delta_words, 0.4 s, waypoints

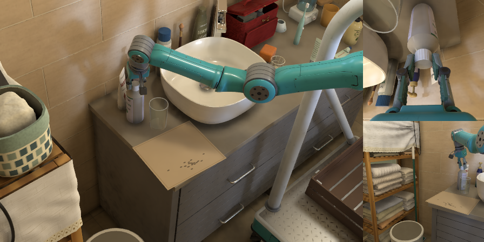R -90 1161 1323, -11 94 34, -96 -1 -29, 31. Camera 1340, 5 71 70, 100 -7 0

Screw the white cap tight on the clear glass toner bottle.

R right 1 down 5 near 1 tipnear 1 cw 1 tipright 1 close 31
